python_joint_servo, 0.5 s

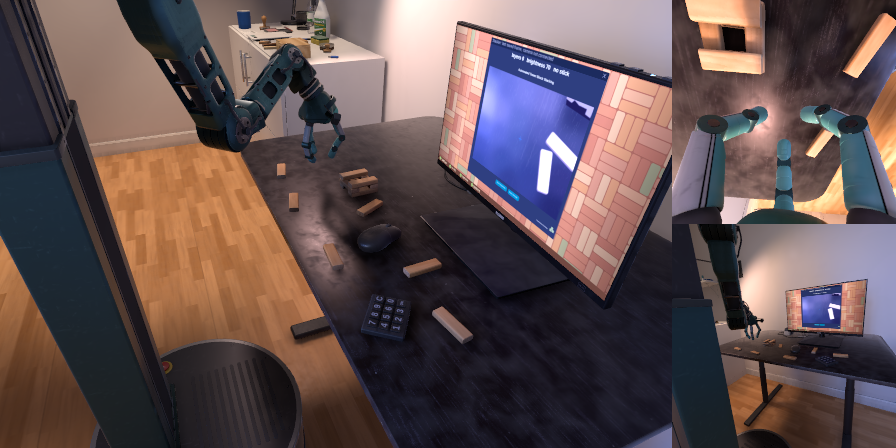R joints -44 18 96 -36 -94 -124, 431 245 820, 0 0 -100, -93 37 -1, 46, tips 0 -31 153, 27 16 153, -27 16 152. Torso joints 655. Base. Camera 82 -748 1282, 31 78 -55, 93 -37 0
arm.servo_j([-0.762, 0.320, 1.670, -0.633, -1.639, -2.156])
arm.gripper.move(0.046)
arm.move_thumb(0.000, -0.031, 0.153)
arm.move_index(0.027, 0.016, 0.153)
arm.move_middle(-0.027, 0.016, 0.152)
torso.move(0.655)
base.move(0.000, 0.000, 0.000)

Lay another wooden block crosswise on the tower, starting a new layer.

arm.servo_j([-1.022, 0.310, 1.654, -0.681, -1.715, -2.016])
arm.gripper.move(0.045)
arm.move_index(0.027, 0.016, 0.152)
